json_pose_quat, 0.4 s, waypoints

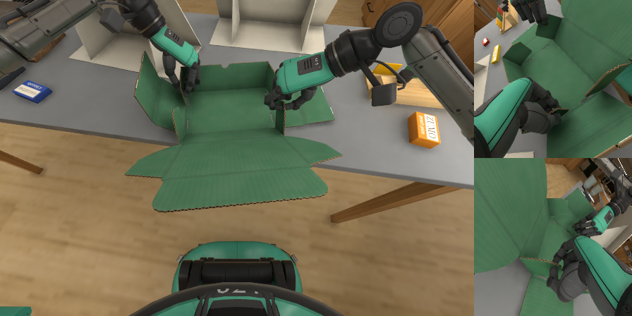R 489 -106 70, 15 7 -99, 3 100 7, 0, tips 17 42 106, 19 56 108, 7 45 63, -10 43 56, -22 42 51. L 569 141 55, -13 17 -98, 1 98 17, 0, tips 14 -38 124, 22 -51 125, 4 -50 125, -13 -48 120, -28 -49 110. Base. Head 0 47. Camera 189 0 394, 46 0 -89, 0 -100 0
{"right": {"position": [0.489, -0.106, 0.070], "rotation": [0.073, 0.016, 0.997, 0.036], "gripper": 0.000, "thumb": [0.017, 0.042, 0.106], "index": [0.019, 0.056, 0.108], "middle": [0.007, 0.045, 0.063], "ring": [-0.010, 0.043, 0.056], "little": [-0.022, 0.042, 0.051]}, "left": {"position": [0.569, 0.141, 0.055], "rotation": [0.064, 0.002, -0.994, -0.087], "gripper": 0.000, "thumb": [0.014, -0.038, 0.124], "index": [0.022, -0.051, 0.125], "middle": [0.004, -0.050, 0.125], "ring": [-0.013, -0.048, 0.120], "little": [-0.028, -0.049, 0.110]}, "base": [0.000, 0.000, 0.000], "head": [0.001, 0.819]}

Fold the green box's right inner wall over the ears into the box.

{"right": {"position": [0.513, -0.108, 0.060], "rotation": [0.079, 0.016, 0.996, 0.035], "thumb": [0.021, 0.062, 0.091], "index": [0.023, 0.036, 0.093], "middle": [0.007, 0.044, 0.063], "little": [-0.021, 0.041, 0.051]}, "left": {"position": [0.567, 0.141, 0.052], "rotation": [0.043, 0.003, -0.995, -0.087], "thumb": [0.010, -0.062, 0.113], "index": [0.020, -0.038, 0.118], "middle": [0.004, -0.048, 0.124], "ring": [-0.012, -0.045, 0.119], "little": [-0.028, -0.050, 0.110]}, "head": [0.003, 0.818]}
